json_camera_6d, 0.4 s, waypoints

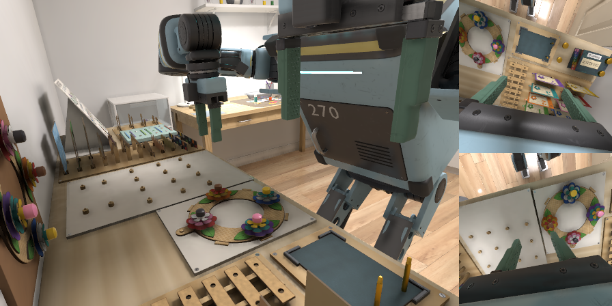R -45 -45 620, 7 94 32, 49 25 -84, 60. L 101 -36 260, 7 94 33, 55 24 -80, 110. Base. Camera 298, -7 -94 -33
{"right": {"position": [-0.045, -0.045, 0.620], "rotation": [0.871, -0.219, 0.440, 0.486, 0.251, -0.837], "gripper": 0.060}, "left": {"position": [0.101, -0.036, 0.260], "rotation": [0.833, -0.234, 0.501, 0.549, 0.240, -0.801], "gripper": 0.110}, "base": [0.000, 0.000, 0.000]}

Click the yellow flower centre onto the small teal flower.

{"right": {"position": [-0.070, -0.062, 0.632], "rotation": [0.870, -0.221, 0.440, 0.487, 0.257, -0.835], "gripper": 0.060}, "left": {"position": [0.101, -0.036, 0.260], "rotation": [0.834, -0.234, 0.501, 0.548, 0.239, -0.801], "gripper": 0.110}, "base": [0.000, 0.000, 0.000]}
